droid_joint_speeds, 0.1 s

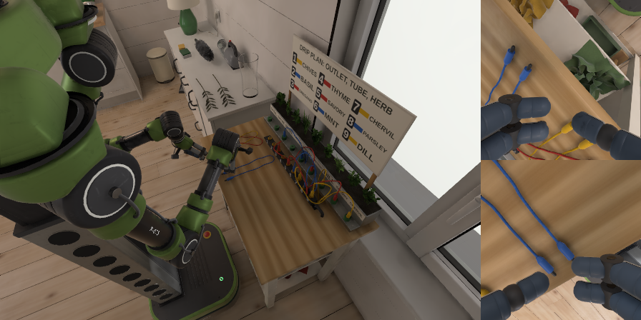R joints -42 0 113 15 -77 165, 376 102 850, -7 3 -100, -50 -87 1, 19, tips 0 -18 130, 12 17 131, -12 17 131. L joints -7 -40 142 -18 -103 -44, 271 217 841, 45 -22 -87, -52 73 -45, 17, tips 0 18 130, 12 -17 130, -12 -17 130. Torso joints 600. Base. Camera 243 -492 1608, 18 62 -77, 92 -38 -9

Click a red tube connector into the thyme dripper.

[0.16, -0.12, 0.14, 0.14, -0.01, -0.12, 0.85, 0.000, 0.000, 0.000, 0.000, 0.000, 0.000, 0.000, 0.000, 0.000, -0.58, 0.05, 0.03, -0.08, -0.27, 0.51, 0.86, 0.000, 0.000, 0.000, 0.000, 0.000, 0.000, 0.000, 0.000, 0.000, 0.000, 0.000, 0.313, 0.01]
